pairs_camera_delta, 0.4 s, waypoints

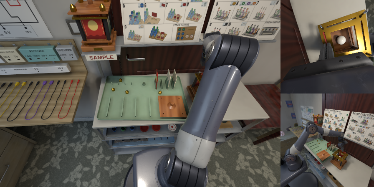R 428 -137 760, 35 55 76, 9 78 -61, 2. Base. Camera 691, 0 -62 -78

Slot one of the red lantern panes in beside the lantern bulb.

position x=-1 y=+2 z=+3 grip=-2 | base forward=+0 left=-1 turn_left=+0.0
